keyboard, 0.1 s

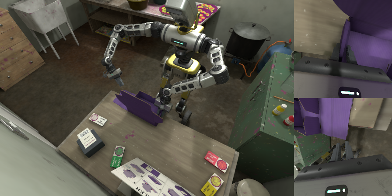R -248 902 819, 44 80 -41, -84 53 14, 14. L 46 905 522, -23 92 -31, -84 -3 55, 20. Base. Camera 969, -4 80 60, 100 5 0

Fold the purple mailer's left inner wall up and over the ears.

R> a7 f8 w4 i2 e6 l4 L> x9
